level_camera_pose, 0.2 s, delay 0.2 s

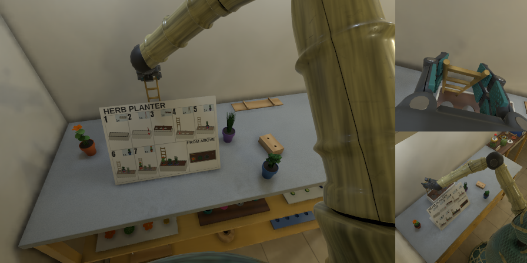R -211 398 790, -17 61 77, 98 0 21, 58. Base. Head -12 43. Camera 666, 0 69 73, 100 0 0
R447599448483561577598500521058 B500500500 E500500

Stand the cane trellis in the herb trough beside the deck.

R447600448483561577598501521075
